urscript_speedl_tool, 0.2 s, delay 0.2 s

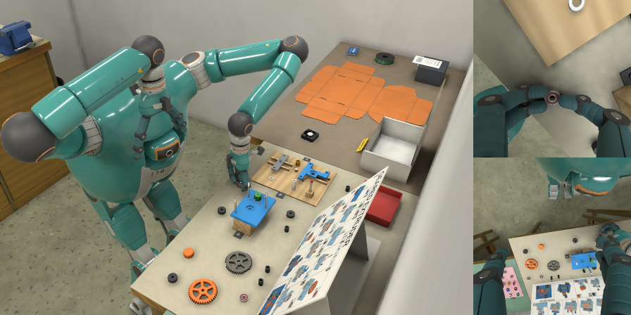R -189 636 842, 0 100 0, 61 0 79, 126, tips 0 -75 146, 12 74 147, -12 74 147. L 14 930 988, 0 100 -1, 39 -1 -92, 13, tips 0 17 130, 12 -13 131, -12 -14 131. Base. Camera 1783, 0 64 77, 100 -1 0

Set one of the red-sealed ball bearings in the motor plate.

speedl(in_tool([0.000, 0.000, 0.000, 0.00, 0.00, 0.00]), a=5) # right
rq_move(0) # right
set_thumb([0.000, 0.000, 0.000]) # right
set_index([0.000, 0.000, 0.000]) # right
set_middle([0.000, 0.000, 0.000]) # right
speedl(in_tool([-0.001, 0.002, -0.034, 0.00, 0.00, 0.00]), a=5) # left
rq_move(255) # left
set_thumb([0.000, 0.000, 0.000]) # left
set_index([0.000, 0.000, 0.000]) # left
set_middle([0.000, 0.000, 0.000]) # left
set_base([0.000, 0.000, 0.00])
